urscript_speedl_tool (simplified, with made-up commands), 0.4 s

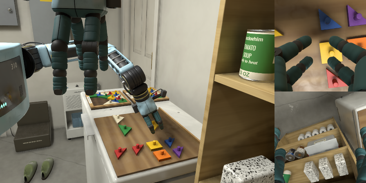R -76 75 305, 0 100 0, -3 0 100, 112, tips 19 -66 131, 19 66 131, -19 66 131, -19 -66 131. L 80 387 717, 40 91 11, 23 1 -97, 24, tips 19 20 131, 19 -20 131, -19 -20 131, -19 20 131. Base. Camera 473, 1 32 95, 100 -2 0

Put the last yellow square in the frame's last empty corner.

right: speedl(in_tool([0.000, -0.001, 0.000, 0.00, 0.00, 0.00]), a=5)
right: rq_move(0)
right: set_thumb([0.000, 0.000, 0.000])
right: set_index([0.000, 0.000, 0.000])
right: set_middle([0.000, 0.000, 0.000])
right: set_ring([0.000, 0.000, 0.000])
left: speedl(in_tool([0.003, 0.027, 0.017, -0.03, 0.00, 0.07]), a=5)
left: rq_move(199)
left: set_thumb([0.000, 0.000, 0.000])
left: set_index([0.000, 0.000, 0.000])
left: set_middle([0.000, 0.000, 0.000])
left: set_ring([0.000, 0.000, 0.000])
set_base([0.000, 0.000, 0.000])
